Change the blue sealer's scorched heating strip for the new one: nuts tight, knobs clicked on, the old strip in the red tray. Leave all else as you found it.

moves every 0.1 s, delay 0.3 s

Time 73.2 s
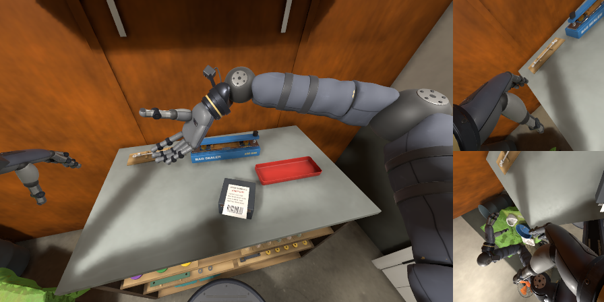C543 R455543321410477462475597500096t515488623i521606624m504606625r487607622l472604602e580534309 L381585314500600500499500400096t515512623i521394624m504394625r487393622l472396602e368595237 E500543

R518477555455525515500e511502496
R522487556455525514500e511503496
R527496556455524513500e511503496
R532505554455524513500e512503495
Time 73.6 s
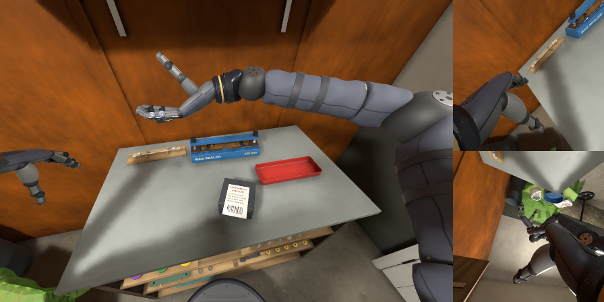C543 R458526344417450523445573459096t515488623i521606624m504606625r487607622l472604602e584534307 L381585314500600500499500400096t515512623i521394624m504394625r487393622l472396602e368595237 E500543

R537514551455524513500e511502495
R541523549455524513500
R554533553455528513500
R567543555454532513500e514511495
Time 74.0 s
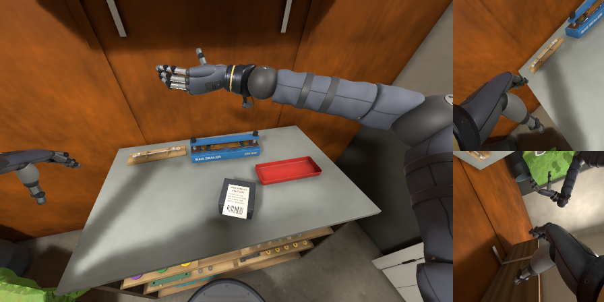C543 R472527370445472578417525450096t515488623i521606624m504606625r487607622l472604602e589535305 L381585314500600500499500400096t515512623i521394624m504394625r487393622l472396602e368595237 E500543

R572549546455532514500e514513495
R569553531457530513500e514512494
R564552518459529512500
R557548506462526512500
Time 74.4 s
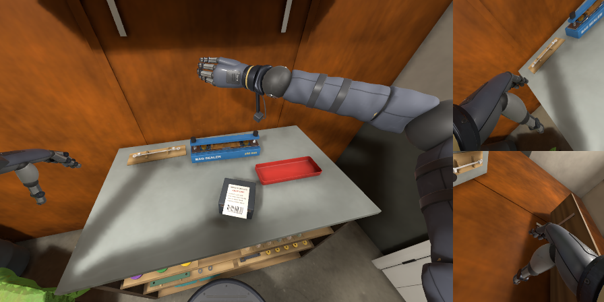C543 R499545393484527595402482489096t515488623i521606624m504606625r487607622l472604602e595538303 L381585314500600500499500400096t515512623i521394624m504394625r487393622l472396602e368595237 E500543

R549544497465523512500
R543539491468521511500
R536534487471519509500
R530528485474516508500
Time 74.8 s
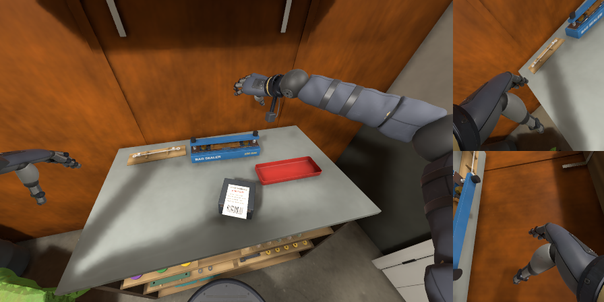C543 R526569398508576564414473543096t515488623i521606624m504606625r487607622l472604602e600543300 L381585314500600500499500400096t515512623i521394624m504394625r487393622l472396602e368595237 E500543

R523522484478513507500
R518518485481511506500
R515514487484509505500
R511510489488507504500
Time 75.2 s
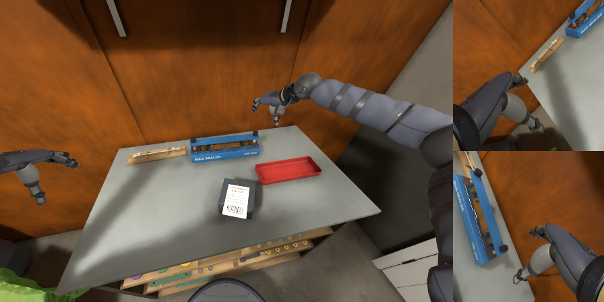C543 R541584390507597525432486572096t515488623i521606624m504606625r487607622l472604602e603545298 L381585314500600500499500400096t515512623i521394624m504394625r487393622l472396602e368595237 E500543

R507506492492505503500
R504503495495503502500
hold
hold
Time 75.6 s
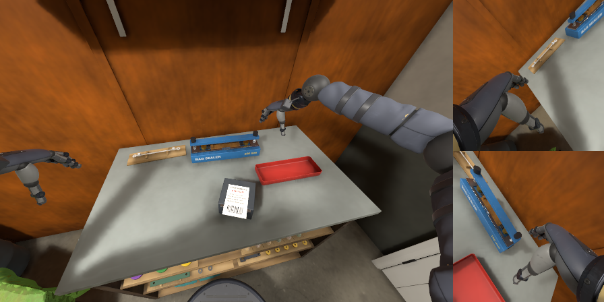C543 R547590384501600503443498582096t515488623i521606624m504606625r487607622l472604602e605546297 L381585314500600500499500400096t515512623i521394624m504394625r487393622l472396602e368595237 E500543

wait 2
Li501500500r500505501
Lm501500500r500528499l501515506
Li502500500m502500500r501559478l505546502
Lr502557452l507562477
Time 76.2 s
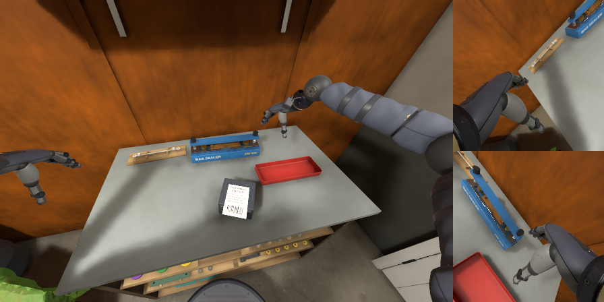C543 R547590383500600500444500583096t515488623i521606624m504606625r487607622l472604602e605547297 L381585314500600500499500400096t515512623i521394624m504394625r487393622l472396602e368595237 E500543

Lr503531449l505545453
Lr501507469l502516461
Ll500500480
hold
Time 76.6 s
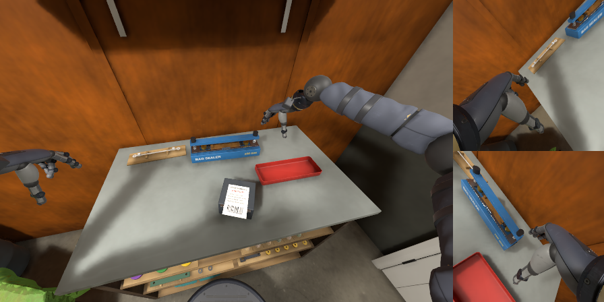C543 R547590383500600500444500583096t515488623i521606624m504606625r487607622l472604602e605547297 L381585314500600500499500400096t515512623i523395624m506394625r490458586l478456592e368595237 E500543

Lr500500499
Ri501500500r500495501 Ll501500498
Rm501500500r500472499l501485506 Ll501500499
Ri502500500m502500500r501440477l505454502
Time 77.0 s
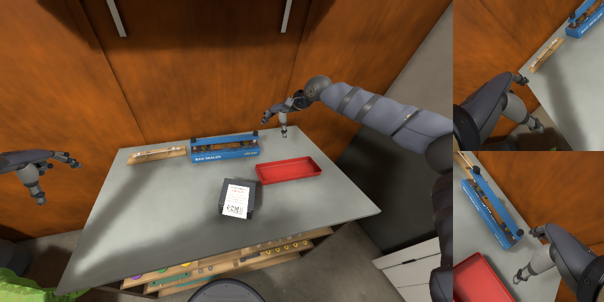C543 R547590383500600500444500583096t515488623i521606624m504606625r487607622l472604602e605547297 L381585314500600500499500400096t515512623i523394624m506394625r490460567l478461561e368595237 E500543

Rr502443452l507438477
Rr506470449l506455454
Rr502493473l504484459
Rl501500482
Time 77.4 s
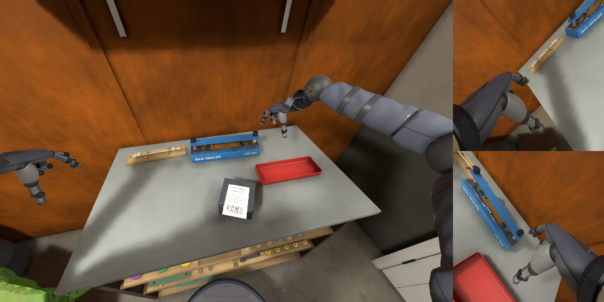C543 R547590383500600500444500583096t515488623i523605624m506606625r489546597l474555602e605547297 L381585314500600500499500400096t515512623i523394624m506394625r490460566l479461560e368595237 E500543

Rr500500496l501501494
Rt500506501i500490501m500493500 L504500502t500495501i500508501m500505500
R499498501t500512501i500485501m500488500e498495501 L512498508500501500500e492486498
R498497502t500512501i501487500m500488500 L522497515500503500500t500495501i501507500m500505500e486474500
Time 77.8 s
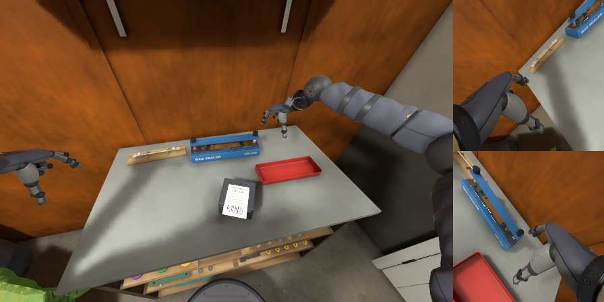C543 R547590383500600500444500583096t515488623i523606624m506606625r491539569l479539562e605547297 L381585314500600500499500400096t515512623i523394624m506394625r490460566l479461560e368595237 E500543

R497497503t500513500i501489500m500488500 L534498523500504500500t500493500i501505500m500505500e484468507
R496499504t500512500i500488500m500488500 L539499526500504500500t500494500i500505500m500505500e487468517
R496499505t500513500i500488500m500488500 L536500525500504500500t500495500i500506500m500505500e490470519
R496500504t500512500i500489500m501488500 L532501522501504499500t500494500i500505500m500505500
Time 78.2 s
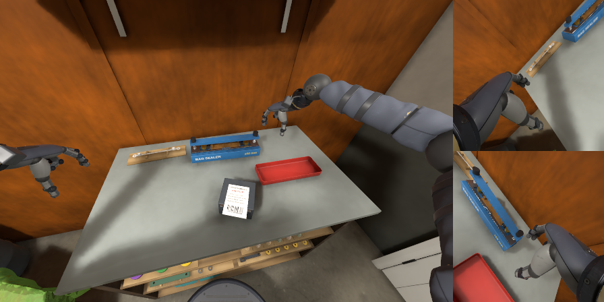C543 R546589384500600500444500583073t515502624i524588625m506592625r491540566l479539560e604545298 L390585320500600500495500400087t515505624i524405625m506400625r490460566l479461560e363585239 E500543

R495499504t500510500i500495500m501490500 L529500519501503499500t500494500i500506500m500505500
R496499504t500503500i500497500m500495500 L525500516501502499500t500494500i500506500m500505500e497476517
R496500504t500502500m500497500 L522500516501502499500t500495500i500505500m501505500e504500524
R496501504t500505499i500496499m500497499l500500499 L523501516501503499500t500495500i500505500m501505500
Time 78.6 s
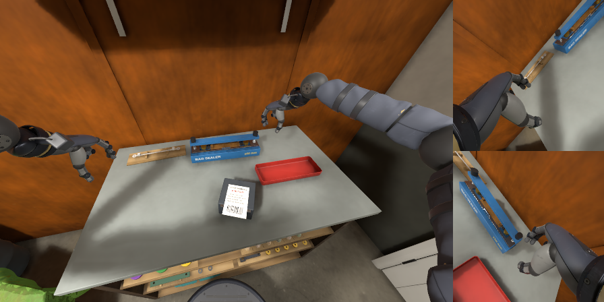C543 R544589386500600500444500583043t515517624i524575625m507576625r491540566l479539560e602545299 L404585329499600499490499401073t515497624i524412625m506407625r490460566l479461560e359570246 E500543

R495501505t500501500i500499500m500499500 L526502518500503499500t500495500i500505500m500505500
R494500506t500506499i499497500m500496499 L534502523500503500500t500495500i500505500m500505500
R492501508t500499500i500501500m500501500 L542502528501504500500t500495500i500505500m500505500
R491503509 L545502530501505500500t500496500i500505500m500505500
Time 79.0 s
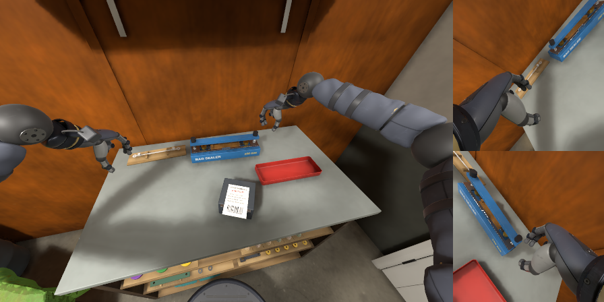C543 R543589388500600500444500583036t515521624i524572625m507573625r491540566l479539559e599545301 L414586336500600499486500401060t515491624i524419625m507413625r490460566l479461560e364575259 E500543

R491503509 L544503530500505500500t500496500i500505500m500505500
R491503509 L544503530500505500500t500496500i500505500m500505500
R491503508 L544503529501505500500t500496500i500505500m500505500
R492504507 L544504529501505500500t500496500i500505500m500505500
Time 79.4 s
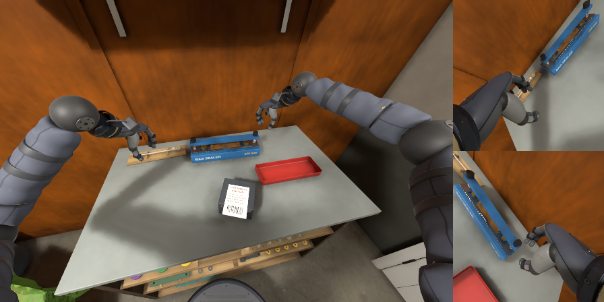C543 R539590391500600500444500583038t515521624i524573625m507573625r491540566l479539559e595546304 L433587348500600499480500402048t515486624i524425625m506420625r490460566l479461560e377583280 E500543

R493505507 L543504529501505500500t500496500i500505500m500505500
R494505507 L543504529501505500500t500496500i500505500m500505500
R494504506 L543505529501504500500t500496500i500505500m500505500
R495505505 L544506529501504500500t500496500i500505500m500505500
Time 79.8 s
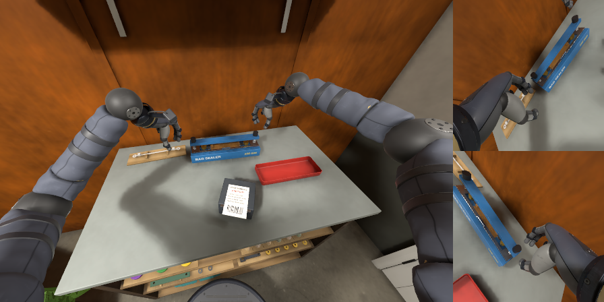C543 R535592395500600500444500583038t515520624i524573625m507574625r491540566l479539559e590547307 L452589361500600500472500404037t515481624i524432625m506426625r490460566l479461560e393584296 E500543

R496505503 L544506529500505500500t500496500i500505500m500505500
R497505503 L543507529500505499500t500496500i500505500m500505500
R498505503 L542508529501504499500t500496500i500505500m500505500
R498505501 L542510529501504499500t500495500i500505500m500505500
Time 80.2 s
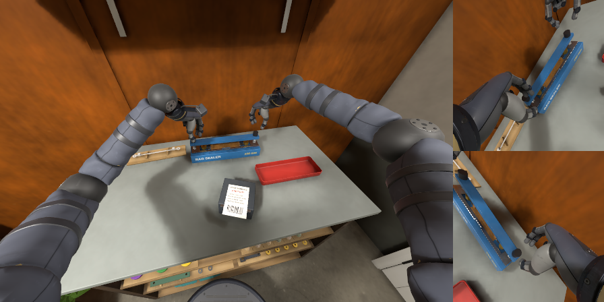C543 R533594397500600500444500583038t515520624i524573625m507574625r491540566l479539559e587548308 L471591374499600499465499406026t515476624i524438625m506433625r490460566l479461560e410582306 E500543

R499505500 L541511528501504500500t500495500i500505500m500505500
R499504500 L537513526501504500500t500495500i500505500m500505500
R500503501 L530514521501503499500t500495500i500506500m500505500
R500502500 L517513513501502499500t500495500m500505500
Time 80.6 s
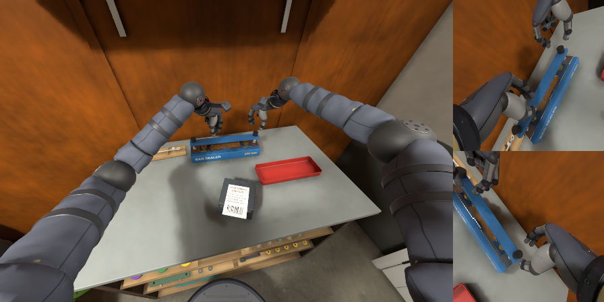C543 R532596398500600500444500583038t515520624i524573625m507574625r491540566l479539559e586550309 L490595386499600499459499409014t515470624i524444626m506439625r490460566l479461560e428578313 E500543

R499502499 L507511506t499495500m500505500
L502507502t499495500m500506500
L501504501t500495500
R500500500 Lt500495500
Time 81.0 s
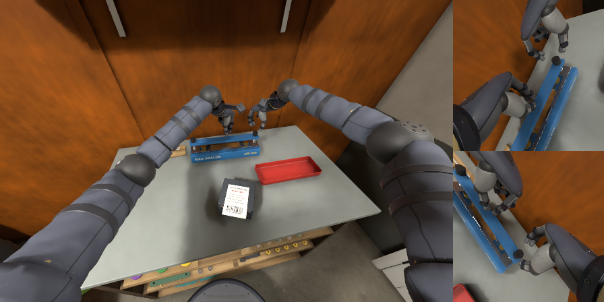C543 R532598398500600500444500583038t515520624i524573625m507574625r491540566l479539559e585550309 L499601392499600500456500410002t515464624i524450626m506445626r490460566l479461560e437577314 E500543

Lt500497499i499501499m500502499
Lt502482493i497508496m499509495r500499498l500499498
Lt504471485i496514493m498514491r500500497l501500497
Lt503478491i497510496m499510495r500500497l501499497
